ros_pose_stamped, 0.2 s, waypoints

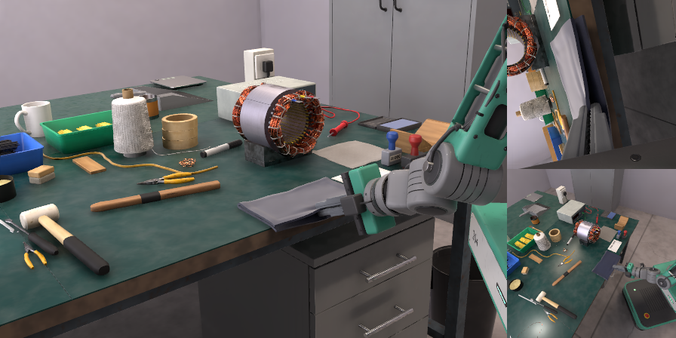R 423 -187 771, 64 -64 -42, -30 30 -91, 3. Camera 382 785 1194, 17 -93 -33, -99 -16 -5
pose: {position: {x: 0.4234, y: -0.1867, z: 0.7712}, orientation: {x: -0.320, y: 0.781, z: -0.496, w: 0.204}}
gripper: {position: 0.0026}

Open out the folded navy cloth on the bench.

pose: {position: {x: 0.4234, y: -0.1867, z: 0.7732}, orientation: {x: -0.322, y: 0.782, z: -0.493, w: 0.205}}
gripper: {position: 0.0000}
